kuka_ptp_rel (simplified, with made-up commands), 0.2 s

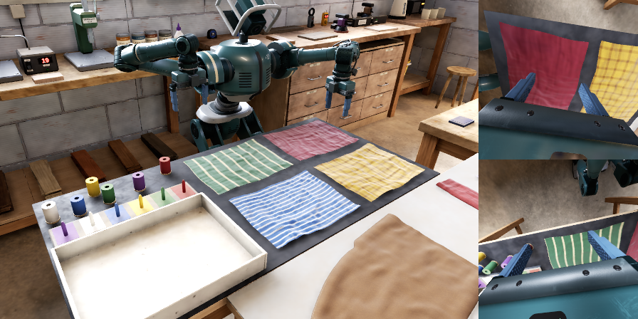R joints 45 111 -16 125 -59 105 -152, 251 -401 186, 0 0 -100, 0 100 0, 110. L joints 105 29 -89 87 102 -99 -37, 490 119 132, 1 1 -100, 99 -11 0, 85. Torso joints 243. Base. Camera 1316 -977 651, -69 52 -50, 59 81 2

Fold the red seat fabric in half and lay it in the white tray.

L: PTP_REL {A1 -0.48, A2 -1.30, A3 0.14, A4 -0.10, A5 -1.95, A6 0.26, A7 -6.62}
